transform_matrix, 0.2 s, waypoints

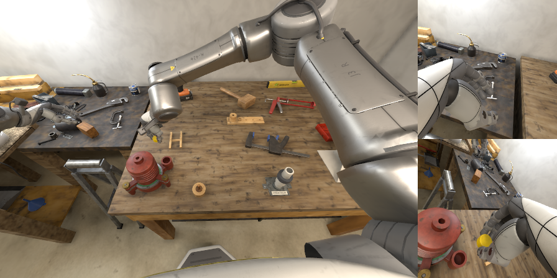R 551 141 242, 0 0 -100, 76 65 0, 19, tips 16 33 134, 25 68 135, 7 68 135, -11 47 60. L 717 510 241, 27 -58 -77, -91 -42 0, 31, tips 15 -27 134, 25 -74 135, 7 -74 135, -11 -44 71. Base. Camera 134 -7 689, 65 -9 -76, -14 -99 0
right matrix: -0.653 0.757 0.000 0.551 0.757 0.653 -0.003 0.141 -0.002 -0.002 -1.000 0.242; gripper: 0.019; thumb: 0.016 0.033 0.134; index: 0.025 0.068 0.135; middle: 0.007 0.068 0.135; ring: -0.011 0.047 0.060
left matrix: 0.326 -0.905 0.272 0.717 -0.692 -0.424 -0.584 0.510 0.644 0.001 -0.765 0.241; gripper: 0.031; thumb: 0.015 -0.027 0.134; index: 0.025 -0.074 0.135; middle: 0.007 -0.074 0.135; ring: -0.011 -0.044 0.071
base: 0.000 0.000 0.000

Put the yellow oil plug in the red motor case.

right matrix: -0.743 0.669 -0.001 0.524 0.669 0.743 -0.005 0.184 -0.003 -0.004 -1.000 0.242; gripper: 0.004; thumb: 0.016 0.054 0.127; index: 0.023 0.055 0.131; middle: 0.006 0.059 0.131; ring: -0.011 0.046 0.060
left matrix: 0.325 -0.906 0.272 0.717 -0.692 -0.424 -0.584 0.510 0.644 0.002 -0.765 0.241; middle: 0.008 -0.074 0.136; ring: -0.011 -0.044 0.070
